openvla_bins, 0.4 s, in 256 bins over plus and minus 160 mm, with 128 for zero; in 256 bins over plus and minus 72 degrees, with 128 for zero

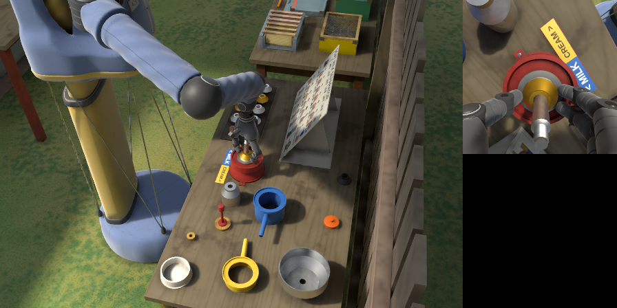R 64 -6 2009, 4 71 71, -57 -56 60, 55, tips 0 -40 177, 15 38 178, -15 38 178. Base. Camera 1507, -4 -71 -71

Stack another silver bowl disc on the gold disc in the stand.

144 94 140 128 130 129 136 128 119 128 128 137 128 128 137 128 128 128 128
